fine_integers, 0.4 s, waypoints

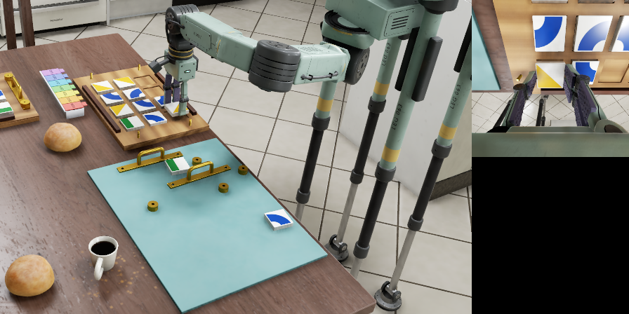R 557 -245 53, 0 0 -100, -6 -100 0, 49. Base. Camera 1369 1022 986, -51 -63 -59, -82 57 11
55692,-24547,5329,-31398,897,-28,4907,0,0,0

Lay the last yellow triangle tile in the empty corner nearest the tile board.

55702,-24484,5057,-31398,896,-38,4343,-17,8,-1
